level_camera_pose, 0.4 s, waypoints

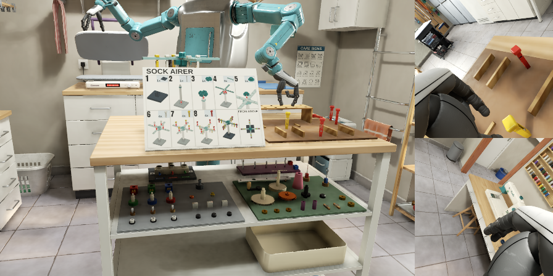R -658 -103 1928, 0 100 0, -59 0 -81, 96, tips 15 -12 123, 21 106 124, 4 106 125. L 342 207 1316, 0 100 0, -99 0 13, 18, tips 15 -24 124, 15 -70 126, 6 -44 74. Base. Camera 1208, 1 27 96, 100 -2 0
R336474732500600500441500419096t500500500i500500500m500500500 L585552579500600500401500513018t500500500i500500500m500500500 B500500500

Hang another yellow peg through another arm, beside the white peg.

L586555576500600500402500518018i500501500
